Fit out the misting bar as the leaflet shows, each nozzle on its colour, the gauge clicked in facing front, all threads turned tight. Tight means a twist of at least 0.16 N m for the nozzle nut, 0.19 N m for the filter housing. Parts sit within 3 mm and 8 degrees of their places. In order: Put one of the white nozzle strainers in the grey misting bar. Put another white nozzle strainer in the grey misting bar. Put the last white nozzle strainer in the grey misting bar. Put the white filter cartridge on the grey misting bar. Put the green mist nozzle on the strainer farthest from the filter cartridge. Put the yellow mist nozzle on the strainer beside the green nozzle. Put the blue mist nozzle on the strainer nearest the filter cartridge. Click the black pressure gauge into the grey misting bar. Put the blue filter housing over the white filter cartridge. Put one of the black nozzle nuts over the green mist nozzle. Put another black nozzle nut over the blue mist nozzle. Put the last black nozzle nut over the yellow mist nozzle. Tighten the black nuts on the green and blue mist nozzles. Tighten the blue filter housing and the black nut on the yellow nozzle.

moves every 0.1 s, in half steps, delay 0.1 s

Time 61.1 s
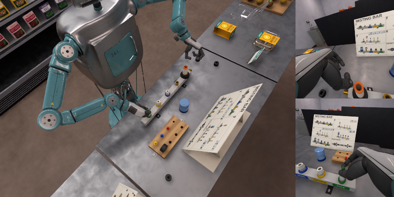C558 R475737373545579541568500427000t515537624i516559625m506544566e372686340 L545722447494590456401501514015t517474606i517432608m507456574e524671544

R500510500
R500510500
R500510500
R500510500
R500508500
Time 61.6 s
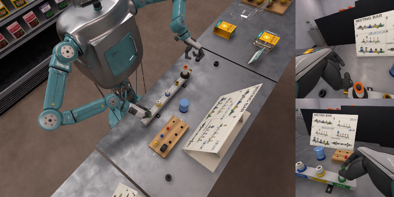C558 R475740374545579542567501426000t515537624i516559625m506544566e372688340 L545722447494590456401501514015t517474606i517432608m507456574e524671544

R500506500
hold
hold
R500494500e505492495
R500488500
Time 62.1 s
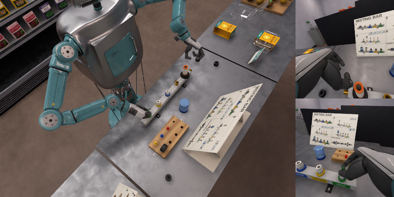C558 R475741374545579542567501426000t515536624i516559625m506544566e373688341 L545723447494590456401501514015t517474606i517432608m507456574e524671544

R500488500
R500492500
R500494500
hold
hold
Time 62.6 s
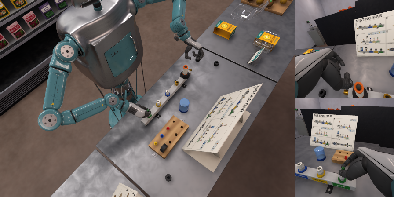C558 R475738374545579542567500426000t515536624i516559625m506544566e373686340 L545722447494590456401501514015t517474606i517432608m507456574e524671544

hold
R502502500498500500500
R504504503494500499500
R503506505492500499500
R502508502
R500510500
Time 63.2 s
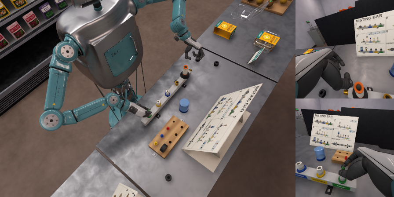C558 R476739374546580538567497426000t515536624i516559625m506544566e374688340 L545723447494590456401501514015t517474606i517432608m507456574e524671544

R498510500
R498510500
R500508500
hold
R500504498t501504499i501496499
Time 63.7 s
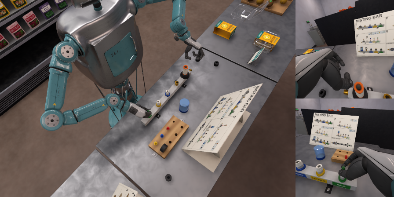C558 R476741374546580538567497426000t516537624i516558625m506544566e374689341 L545722447494590456401501514015t517474606i517432608m507456574e524671544

Rt501505499i501495499m500500499
Rt501506498i501494498m500501498
Rt500507498i501493498
Rt500504499i500497499
Rt500499500i500501500m500499501
hold
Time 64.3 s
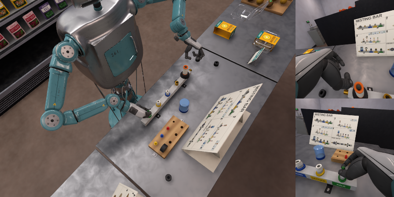C558 R476741374546580538567497426000t517537624i516557625m506545564e374689341 L545723447494590456401501514015t517474606i517432608m507456574e524671544

Rt500498500i500502500
Rt500498500i500503500m500500501
Rt499497500i499504500
Rt499495500i499504500
Ri500502500
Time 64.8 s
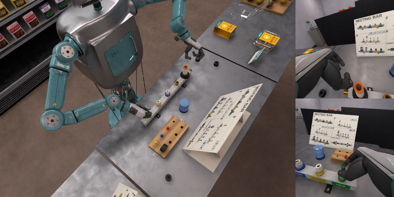C558 R476742374545580538567497426003t517534624i516561625m506544566e374689341 L545723447494590456401501514015t517474606i517432608m507456574e524671544

R496492497i500501500m500500501
R491482492i500501500m500500502
R485474481500502500500t499499500i499502500m500501504
R481470470500506500500m500501504
R482474450502516500500t499499500m500501503
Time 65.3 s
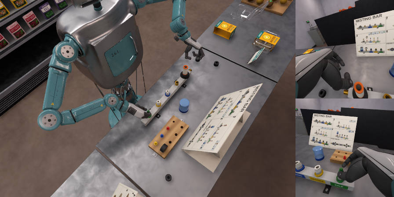C558 R474738372546580538567497426009t516530624i516564625m506544568e371686340 L545722447494590456401501514015t517474606i517432608m507456574e524671544

R487484423502530498500m500500502
R493498405502542498500m500500502
R499512400502550500500e506504501
R511526402502554500500m500500502e524520500
R520538408502552498500e538536505
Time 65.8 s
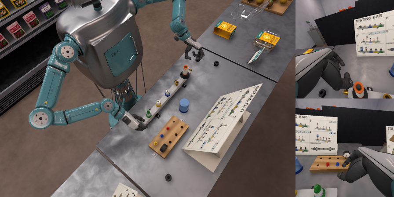C558 R472736351555579525542499409011t515529624i515565625m507545572e367682340 L545722447494590456401501514015t517474606i517432608m507456574e524671544

R525544425502542498500m500499501e543542510
R528544448500530500500m500499501e543538510
R526538470500518500500
R520528489
R512518500
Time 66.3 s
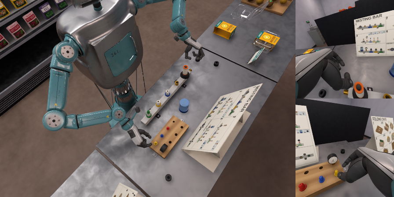C558 R478746333561579506510500400010t515529624i515565625m507544574e377691341 L545723447494590456401501514015t517474606i517432608m507456574e524671544

R506508503
hold
hold
R506508501
R512516500
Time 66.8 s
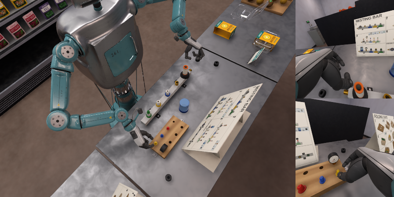C558 R480749333561579506509500400010t515529624i515565625m507543574e379693342 L545722447494590456401501514015t517474606i517432608m507456574e524671544

R516522501
R516522503
R514518502
R510514500
hold
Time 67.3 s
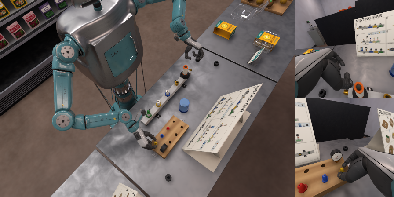C558 R484754333561579506509500400010t515529624i515565625m507543574e383696344 L545723447494590456401501514015t517474606i517432608m507456574e524671544

R502502500
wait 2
Rt500501500i500499500
Rt500504501i500497501
hold
Rt500504500i501496500
Rt500506500i501493500
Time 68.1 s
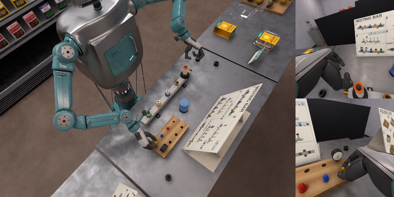C558 R484754333561579506509500400007t515532625i515563626m507543574e384697344 L545723447494590456401501514015t517474606i517432608m507456574e524671544

hold
Rt500505500i501494500
Rt500503499i500496499
Rt500506497i501493497m500500498
Rt501510496i502489496m500500497
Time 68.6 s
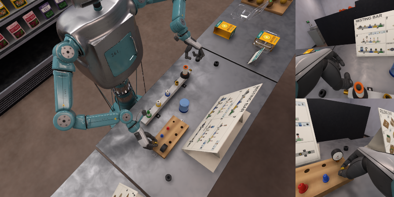C558 R484754333561579506509500400000t515536625i516558626m507543574e384697344 L545722447494590456401501514015t517474606i517432608m507456574e524671544

Rt501511496m500500497
Rm500500497
Rm500500497
Rt501507498i500493497m500500497
Rt501504499i500496498m500500497
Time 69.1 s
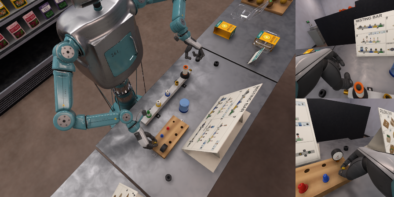C558 R484754333561579506509500400000t515537624i517557626m507544570e384697344 L545723447494590456401501514015t517474606i517432608m507456574e524671544

Rm500500497
R500492500
R500482500
R500476502
R501472508
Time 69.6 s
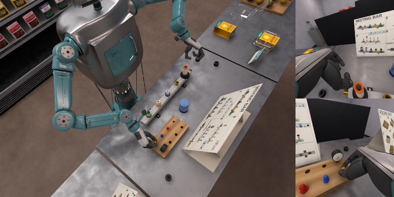C558 R484753333561579506509500400000t516536624i516557625m507544566e383696344 L545723447494590456401501514015t517474606i517432608m507456574e524671544

R504464525500496500500
R506458544500492500500e503488492
R508454567500486500500e507490493
R509454585500482500500m500500501e511498498
R509460595500480500500e516506501
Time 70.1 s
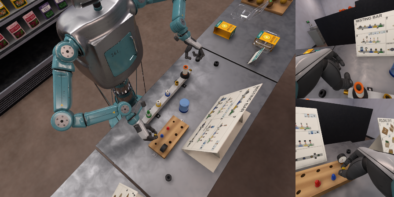C558 R486743342561579509515500401000t516536624i516557625m507544566e383694342 L545722447494590456401501514015t517474606i517432608m507456574e524671544

R511464599500478500500e522508504
R510470601500476502500e527512507
R510476603500476500500e532518512
R510486605500478500500e538524517
R512492602500480500500
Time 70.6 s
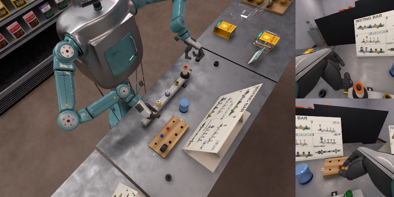C558 R488734370558579521534500406000t516536624i516557625m507544567e390697344 L545723447494590456401501514015t517474606i517432608m507456574e524671544

R511504589500484500500
R508516570502488500500
R505522541
R501522516
R499514504
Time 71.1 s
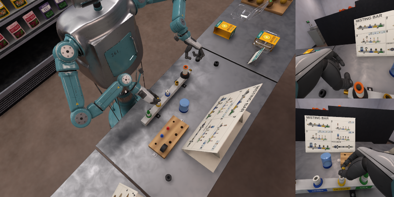C558 R490735390555579528546500411000t516536624i516557625m507544567e398704351 L545723447494590456401501514015t517474606i517432608m507456574e524671544

hold
hold
hold
R500504498
R498508498498498502500
R498510500
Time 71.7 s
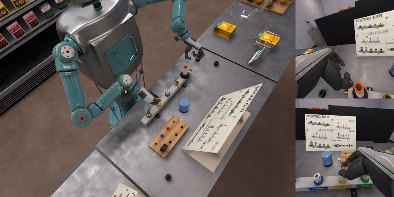C558 R490737391554579528546500411000t516536624i516557625m507544567e398705351 L545723447494590456401501514015t517474606i517432608m507456574e524671544

R500510500e502498498
R500510500e502498498
R500508500
R500506500
R500506500
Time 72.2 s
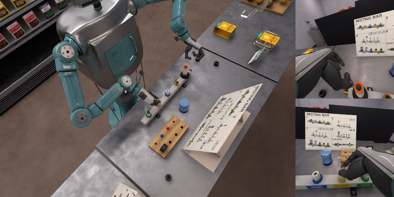C558 R490740391554580528547500412000t516536624i516557625m507544567e398705351 L545723447494590456401501514015t517474606i517432608m507456574e524671544

hold
hold
hold
Rt500502500i500498500
Rt499500500i500499500
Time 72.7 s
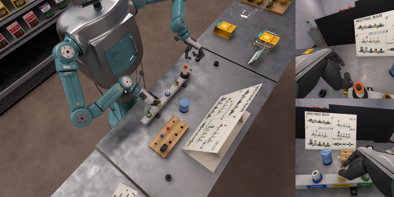C558 R490740391554580528547500412000t516536624i516557625m507544567e397705351 L545722447494590456401501514015t517474606i517432608m507456574e524671544

Rt500499500i500501500
Rt500498500i500502500
Rt500498500i500503500
Rt500497500
Rt500495500i499505500m500500502
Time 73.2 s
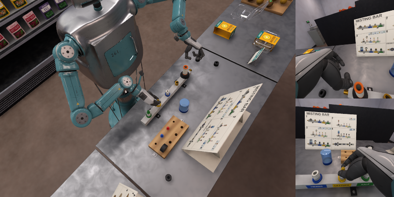C558 R490741391554580528547500412003t516534624i516560625m507544567e397705351 L545723447494590456401501514015t517474606i517432608m507456574e524671544

Rm500500505
Rt500497500i499504500m500500505
Rm499500505
R498498500t500499500m499500502
R492488497m500500502
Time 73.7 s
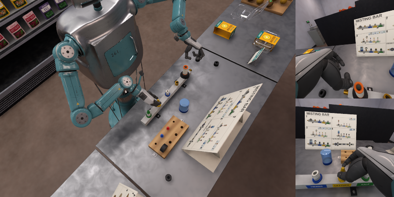C558 R490741391554580528547500412010t516529624i515565626m506543573e397705351 L545723447494590456401501514015t517474606i517432608m507456574e524671544

R485478491500502500500m500500501
R481470480
R477466469500504500500
R478468443500508498500e465464469
R480478421502510498500e453456465
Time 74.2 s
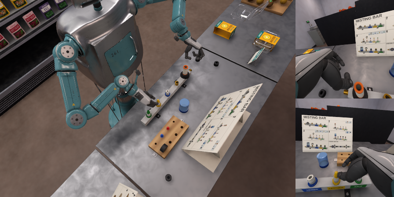C558 R485734386555579527545500410011t515529624i515565626m506543574e394702348 L545722447494590456401501514015t517474606i517432608m507456574e524671544

R484494406502514498500e450458471
R489510403500516498500e455466480
R495522402500518498500
R499532404500518498500
R506542408500518498500
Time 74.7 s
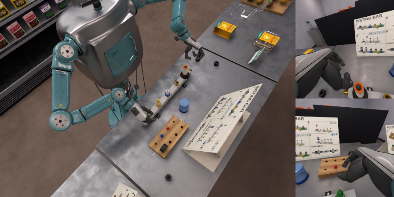C558 R483735360559578520532500405011t515529624i515565626m506543574e382693342 L545722447494590456401501514015t517474606i517432608m507456574e524671544

R513548415500516498500
R517548436500512500500
R519542461500506500500
R520530481e522510504
R517520497
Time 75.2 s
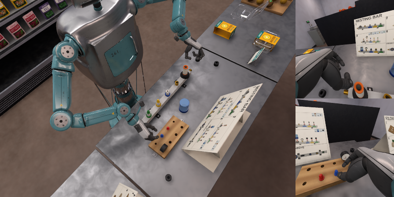C558 R486747343561578514522501402011t515529624i515565626m506543574e382694343 L545723447494590456401501514015t517474606i517432608m507456574e524671544

R510512502
hold
hold
hold
R506506501
R512514502
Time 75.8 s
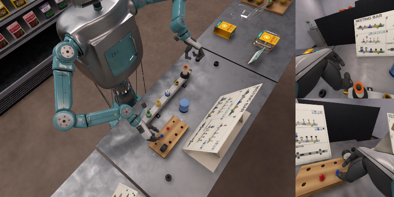C558 R488749343562578514522500402011t515529624i515565626m506543574e384696343 L545722447494590456401501514015t517474606i517432608m507456574e524671544

R518520503
R518520503
R514518502
R511514504
hold
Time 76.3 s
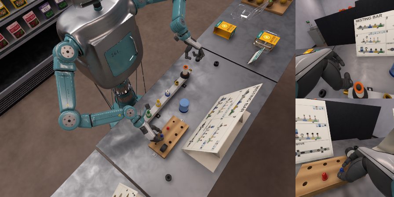C558 R492754343561578514522500402011t515529624i515565626m506543574e388699345 L545723447494590456401501514015t517474606i517432608m507456574e524671544

R502502500
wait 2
Rt500503500i500497500
Rt500505500i500495500
Ri500494500
Rt499505500i500494500
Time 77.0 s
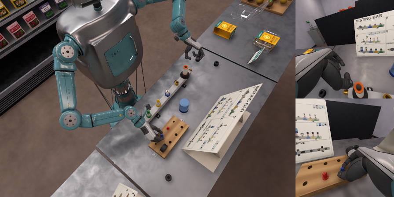C558 R493754344562578514522500402006t516532624i515562626m506543574e389699346 L545723447494590456401501514015t517474606i517432608m507456574e524671544

Rt500504500i501494500
Rt500504500i501494500
Rt500503499i500496499
Rt501507498i501493497m500500498
Rt501511496i502490495m500500497
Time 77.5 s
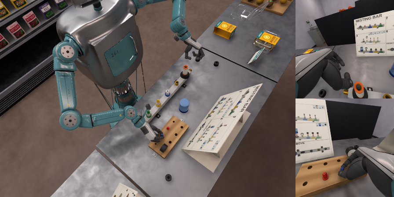C558 R493754344562578514522500402001t515534625i516557626m506543574e389699346 L545723447494590456401501514015t517474606i517432608m507456574e524671544

Ri502490496m500500497
Rt501511496i502489496m500500497
Rt501511497m500500497
Rm500500497
hold
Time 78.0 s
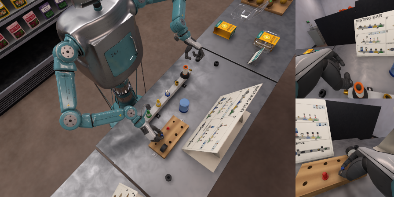C558 R493754344562578514522500402000t515536624i516557625m506544569e389699346 L545723447494590456401501514015t517474606i517432608m507456574e524671544

Rm500500497
R500498500
R500492500
R500484500m500500497
R502476502
R501472508
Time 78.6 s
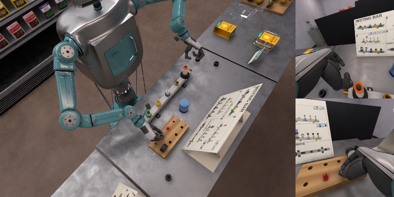C558 R493753344562578514522500402000t515536624i516557625m506544565e389699345 L545723447494590456401501514015t517474606i517432608m507456574e524671544

R504468523498498502500t502511497m500501498e505488493
R507466540498494502500e511490494
R511460561500490500500
R514460580502486500500
R516460590500482500500
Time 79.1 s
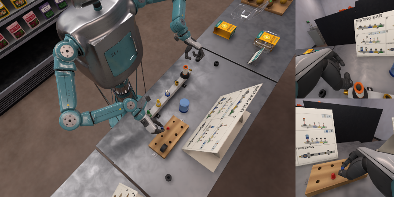C558 R494744352561578516526500403000t515536624i516557625m506545562e391697344 L545723447494590456401501514015t517474606i517432608m507456574e524671544

R518466593500480500500e535508508
R520470595500480500500e541508509
R519476597500480500500e544512516
R517480599500480500500e545516520
R517484599500480500500e548516525
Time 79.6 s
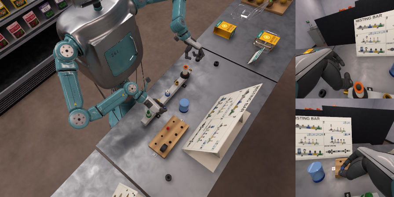C558 R499735377557578526542499409000t515536624i516557625m506545562e400700347 L545722447494590456401501514015t517474606i517432608m507456574e524671544

R519490599500480500500e551520531
R519498597500484500500e550520537
R516508584502488500500
R511516565502492500500
R506522538500494500500
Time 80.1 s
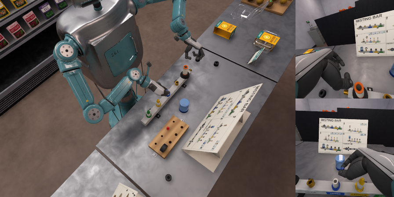C558 R503733403552578534555500417000t515536624i516557625m506545562e413705356 L545722447494590456401501514015t517474606i517432608m507456574e524671544

R501522514
hold
R500504498
hold
hold
